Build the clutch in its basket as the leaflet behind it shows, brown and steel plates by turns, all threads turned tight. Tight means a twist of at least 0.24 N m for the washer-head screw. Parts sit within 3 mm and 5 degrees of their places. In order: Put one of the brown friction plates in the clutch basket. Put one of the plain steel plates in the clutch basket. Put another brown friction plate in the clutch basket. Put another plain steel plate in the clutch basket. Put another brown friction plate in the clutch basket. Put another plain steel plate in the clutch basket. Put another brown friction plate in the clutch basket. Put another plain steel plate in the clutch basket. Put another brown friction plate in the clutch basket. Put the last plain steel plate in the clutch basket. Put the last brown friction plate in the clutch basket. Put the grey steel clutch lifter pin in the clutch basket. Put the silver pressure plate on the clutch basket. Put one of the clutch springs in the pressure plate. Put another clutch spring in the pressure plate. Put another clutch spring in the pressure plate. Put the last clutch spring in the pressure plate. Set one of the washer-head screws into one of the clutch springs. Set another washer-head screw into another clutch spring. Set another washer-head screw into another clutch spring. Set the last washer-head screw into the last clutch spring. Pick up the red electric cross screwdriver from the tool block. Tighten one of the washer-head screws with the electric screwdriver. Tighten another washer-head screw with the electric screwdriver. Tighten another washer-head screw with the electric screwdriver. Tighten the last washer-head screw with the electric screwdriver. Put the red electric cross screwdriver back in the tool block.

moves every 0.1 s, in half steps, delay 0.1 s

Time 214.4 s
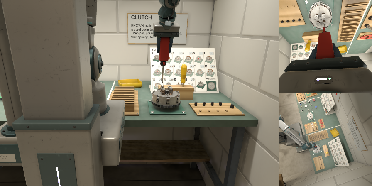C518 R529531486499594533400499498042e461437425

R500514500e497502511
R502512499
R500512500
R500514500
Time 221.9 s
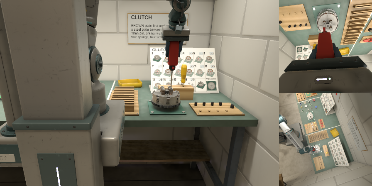C518 R538534477499594534400500498042e464439432

hold
hold
hold
R498518501
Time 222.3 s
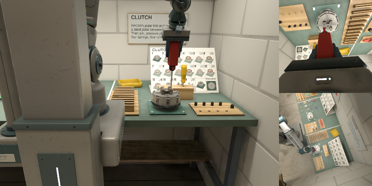C518 R538535477499594535400500498042e464439432

hold
hold
hold
hold
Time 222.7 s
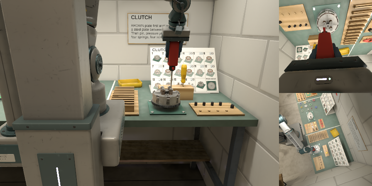C518 R538535477499594535400500497042e464439432

hold
R501510502498500501500
R500500500498496501500
R500484500
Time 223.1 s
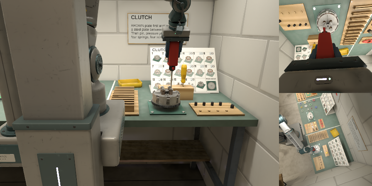C518 R538535477498594534400500495042e464439432

R500472506
R502480545
R506502588500502500500e502520572
R509516612e505530590
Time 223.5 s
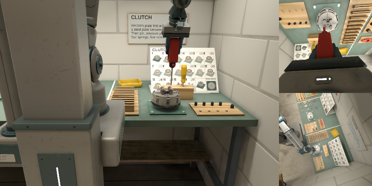C518 R538531483498594534400500494042e464441438

R509514612501504498500e505534586
R509512607
R507514608502504499500
R507526592
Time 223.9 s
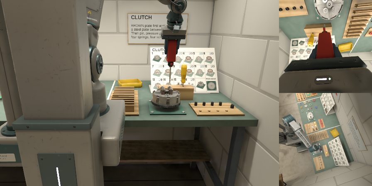C518 R540535507499594534400500496042e466449455

R506534567500502500500
R503524534
hold
hold
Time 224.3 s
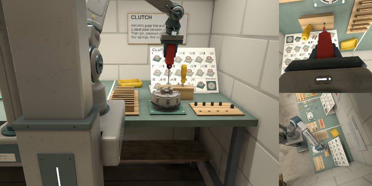C518 R541541519499594534400500498042e467454462

R501496498
R502500499
R499508498
R501518496
